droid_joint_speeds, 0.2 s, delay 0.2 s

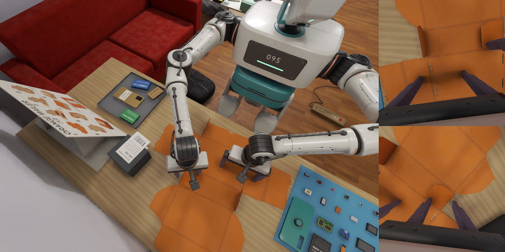R joints 94 7 -97 49 98 -88 3, 598 -79 24, 0 0 -100, 62 -79 0, 67. L joints 110 20 -118 90 110 -71 69, 483 88 15, 1 0 -100, 12 -99 0, 126. Torso joints 206. Base. Camera 741 20 735, -40 -25 -88, -53 85 0

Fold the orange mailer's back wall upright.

[0.09, 0.05, -0.13, 0.00, 0.15, 0.03, -1.63, 0.19, 0.02, 0.01, 0.01, 0.00, 0.02, -0.02, -0.01, 0.01, -0.011, 0.000, 0.000, 0.00]
